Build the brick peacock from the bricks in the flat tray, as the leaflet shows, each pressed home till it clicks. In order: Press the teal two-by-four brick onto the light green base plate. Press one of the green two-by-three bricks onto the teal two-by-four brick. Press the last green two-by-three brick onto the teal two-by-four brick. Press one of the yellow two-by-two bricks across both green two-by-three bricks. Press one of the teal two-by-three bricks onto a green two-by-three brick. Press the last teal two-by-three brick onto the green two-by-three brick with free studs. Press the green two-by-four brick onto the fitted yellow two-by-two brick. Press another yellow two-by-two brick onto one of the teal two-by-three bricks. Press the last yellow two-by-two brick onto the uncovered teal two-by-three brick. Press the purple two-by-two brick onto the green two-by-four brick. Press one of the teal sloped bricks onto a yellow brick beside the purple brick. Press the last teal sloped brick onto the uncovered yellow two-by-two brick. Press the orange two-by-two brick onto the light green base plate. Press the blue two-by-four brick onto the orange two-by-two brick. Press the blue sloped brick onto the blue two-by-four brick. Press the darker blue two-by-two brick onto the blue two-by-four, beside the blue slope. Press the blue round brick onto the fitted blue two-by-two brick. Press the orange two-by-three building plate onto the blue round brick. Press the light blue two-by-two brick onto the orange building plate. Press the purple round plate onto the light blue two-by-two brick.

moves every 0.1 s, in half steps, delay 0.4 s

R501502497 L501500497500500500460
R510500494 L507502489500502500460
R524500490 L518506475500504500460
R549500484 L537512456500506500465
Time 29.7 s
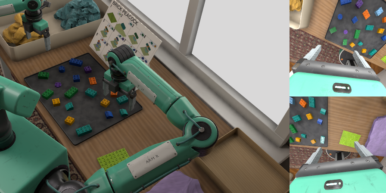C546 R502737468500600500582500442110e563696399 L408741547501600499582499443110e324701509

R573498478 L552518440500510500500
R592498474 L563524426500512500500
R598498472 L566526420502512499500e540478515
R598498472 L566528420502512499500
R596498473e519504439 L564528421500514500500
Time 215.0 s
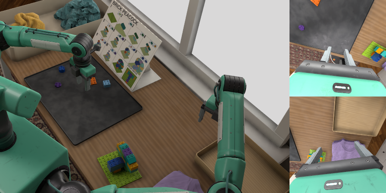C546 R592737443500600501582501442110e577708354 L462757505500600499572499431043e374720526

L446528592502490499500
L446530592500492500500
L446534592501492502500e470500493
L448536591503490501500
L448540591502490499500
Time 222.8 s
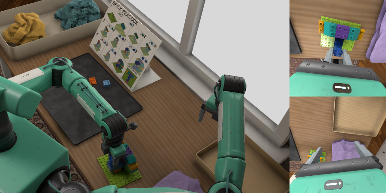C546 R592737443500600501582501442110e577708355 L500784431500600500550500413030e439739501

L497502499
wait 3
L497506499
L496512498498500501500
L496514498
L497512499
L498514501
L497516499
L498520501
L498522501
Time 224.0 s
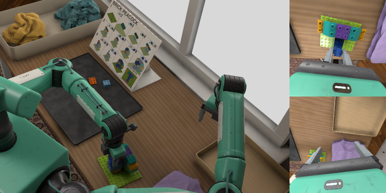C546 R592737443500600501582501442110e577708355 L500786431500600499550499413030e439740501

L498522501
hold
hold
L498512501
L498504501
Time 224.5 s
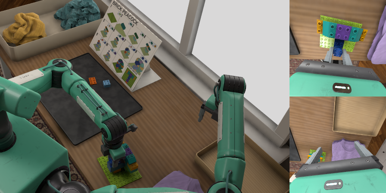C546 R591737443500600501582501442110e577708355 L500787431500600499550499414030e438741501

L498502501
L497502499500500500513
hold
hold
hold
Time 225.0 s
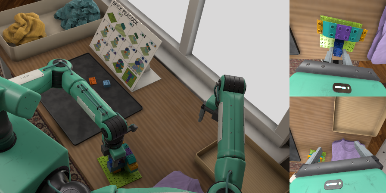C546 R592737443499600501582501442110e577708355 L500787431500600499550499413030e438741501

L497498499
L498482501
L498460501502504499500
L498434504502514499500
L494414509500524500500
L490404522500532500500e488414519
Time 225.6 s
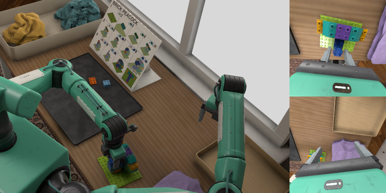C546 R592737443500600501582501442110e577708355 L500787431499600499550499413043e439741501

Re500496507 L486406542500536500500e474400526
L481424564500538500500e455430535
L474446584500538500500e438444541
L470472596501536502500e427448542
L467488603501536502500e423474543
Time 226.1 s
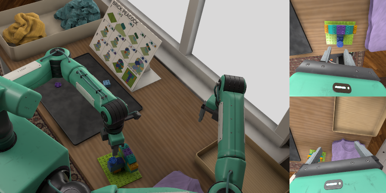C546 R592737443500600501582501442110e577708355 L499766435500600500532500405043e438728503

L468502604500538500500e423500538
L468514604502538499500
L467520603503536501500
L467522603501536502500
L469528602500538500500
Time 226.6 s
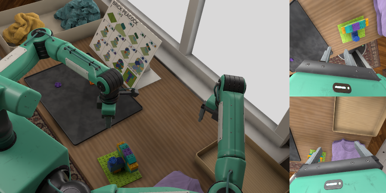C546 R592737443500600501582501442110e577708355 L492755459500600499498499400043e421715514

L469532602500538500500
L468534600502538499500
L468538600503538501500e446508512
L469540599501538502500
L471538598500538500500
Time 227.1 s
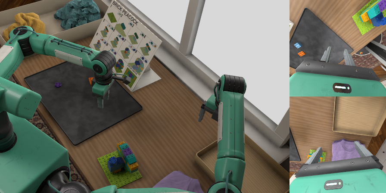C546 R591737443500600501582501442110e577709355 L485761487500600499464499407043e401720522

L470542596502538499500
L470542596502536499500
L469544594500536500500
L469546594500538500500
L471548593502538499500
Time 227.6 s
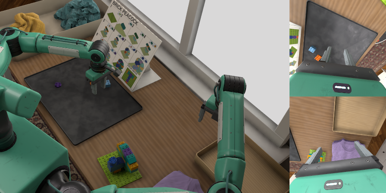C546 R592737443500600501582501442110e577708354 L478771514500600499434499425043e386725525

L472550592502538499500
L474552587502536499500
L475552577501532502500
L482546551501520502500
L491534527502510499500
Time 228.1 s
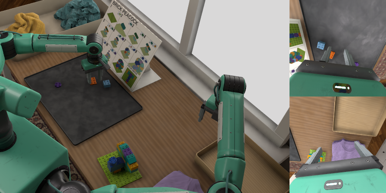C546 R591737443500600501582501442110e577708355 L470783540500600499413500452043e378731526

L496520509
hold
L499502498
hold
hold
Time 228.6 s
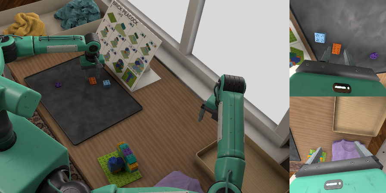C546 R591737443500600501582501442110e577708354 L466794555500600499405500470043e377736525

hold
hold
L499500498
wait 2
L502510499500498500500
L503520501
L503528501
L500532500
L497530499
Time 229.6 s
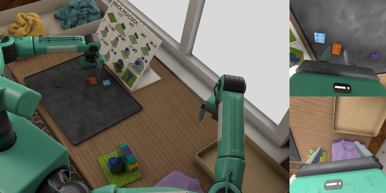C546 R591737443500600501582501442110e577708355 L466795555500600500405500470043e377736525

L497520499
L497510499
L499506498
hold
L499502498500500500460
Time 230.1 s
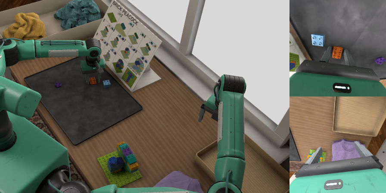C546 R591737443500600501582501442110e577708355 L467802555500600500405500469043e378739525

L497502499500500500460
L497500499500500500460
L497500499500498500490
L499498498500500500490
L501486490500500500490
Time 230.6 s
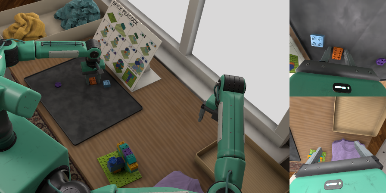C546 R591737443500600501582501442110e577708354 L467803555500600500405500469033e379740524

L505472478500498500500
L510464456500486500500
L517462436500474500500
L519466425500468500500
L522470418499464498500e510488501
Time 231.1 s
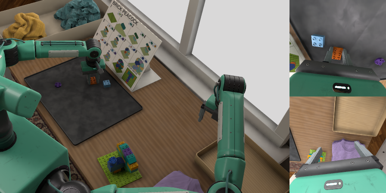C546 R591737443500600501582501442110e577708354 L467801553500600500405500469031e378740524

L523474415499462498500e517486501
L522476414500462500500
L522480414500464500500
L523480415499464498500
L521482416499462498500
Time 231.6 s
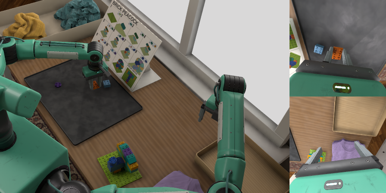C546 R591737443500600501582501442110e577708354 L472791535501600500417500445031e378737525

L523484415500462500500
L522486414498464501500e545492496
L522486414499464498500
L523486415499462498500
L522486414500462500500
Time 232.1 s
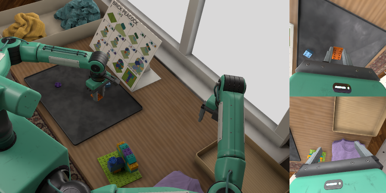C546 R591737443500600501582501442110e577708354 L478786512501600500441501420031e384737525

L522488414500462500500
L524488413499462498500
L523490415499464498500
L522490414499464498500e561494481
L522490414499462498500e564494477
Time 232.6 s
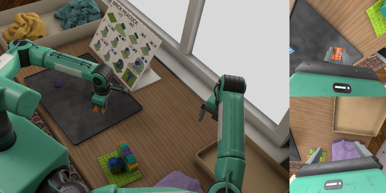C546 R592737443500600501582501442110e577708355 L485781489500600500471500404031e396737523

L522492414498462501500e568498472
L521494412498462501500e567498471
L521496412499462498500
L522496414499464498500
L522500414499464498500
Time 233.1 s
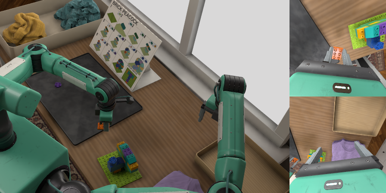C546 R592737443500600501582501442110e577708355 L491778466500600500506500400031e412737518

L523502415499464498500e563486461
L519506425500468500500e558466464
L513512445500480500500e539472476
L507516463
L501512483499498498500
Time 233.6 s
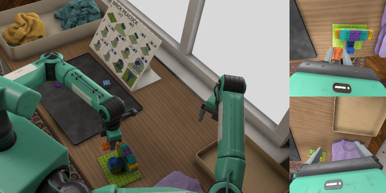C546 R592737443500600501582501442110e577708355 L497778442500600500539500408031e430738508

L499506494
hold
hold
hold
hold
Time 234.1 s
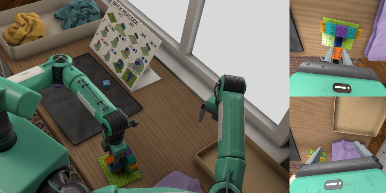C546 R592737443500600501582501442110e577708355 L500780431500600500551500414031e440735501

hold
hold
hold
hold
L497502502
hold
L497502499
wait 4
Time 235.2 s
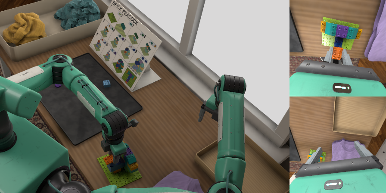C546 R592737443500600501582501442110e577708355 L500780431500600500551500414031e439735502

hold
L499508503498502501500
L502514503497502502500
L501514502
L498512501
L497512499
L497514499
L497520499
L497524499
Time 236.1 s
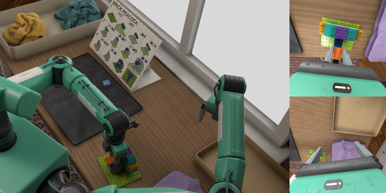C546 R592737443500600501582501442110e577708355 L501782432499600498550499413031e439737502

L497522499
hold
hold
L497512499
L497504499
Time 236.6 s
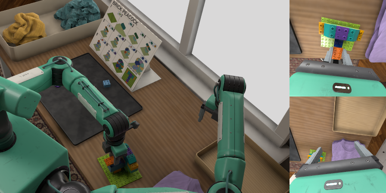C546 R591737443500600501582501442110e577708355 L501783432499600498550499413031e439737501

L497502499
L497502499500500500512
hold
hold
hold
L497498499
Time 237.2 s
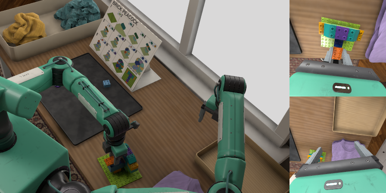C546 R592737443499600501582501442110e577708355 L501783432499600499550499413031e439738501

L497484502
L497466507
L493450530499502498500
L489446558
L484462585500504500500
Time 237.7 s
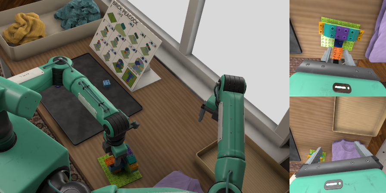C546 R592737443500600501582501442110e577708355 L501783432499600499550499413043e439737501

L484482599
L483496607503504501500
L482504608503506501500
L481508606e434492534
L481512606500504500500e436494530
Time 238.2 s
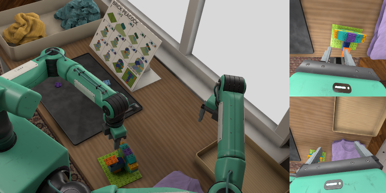C546 R591737443500600501582501442110e577708355 L499772446500600498548498412043e432732508

L482516605502504499500e445494525
L482518605502504499500
L482516605500504500500
L481518603500504500500
L481522603502504499500
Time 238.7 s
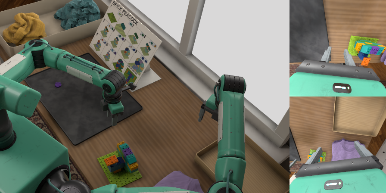C546 R591737443500600501582501442110e577707354 L495773475500600499544499410043e415731517

L481522603502504499500
L483524602503506501500
L483524602e477494505
L483526602500504500500
L482526600500504500500
